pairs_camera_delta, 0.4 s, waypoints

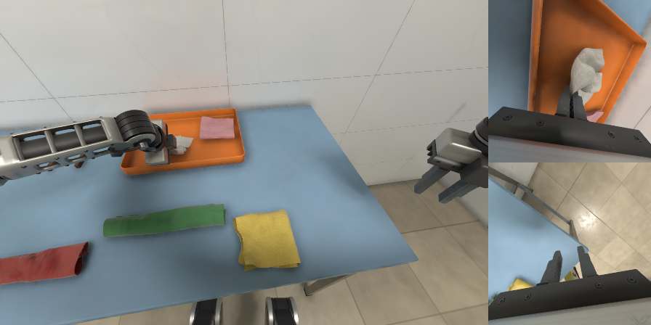R 370 57 367, 0 66 75, 85 39 -35, 30. L -234 -36 584, -8 16 98, -12 -98 14, 3. Base. Head 0 49. Camera 443, 0 -66 -75

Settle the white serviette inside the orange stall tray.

R: position x=-1 y=+0 z=+0 rotation rx=-0.1 ry=-0.2 rz=+0.0 | L: position x=+2 y=-6 z=-10 rotation rx=-2.5 ry=+0.4 rz=-0.3 grip=+19 | base forward=+0 left=+0 turn_left=+0.0 | head pan=-0.1 tilt=+0.0
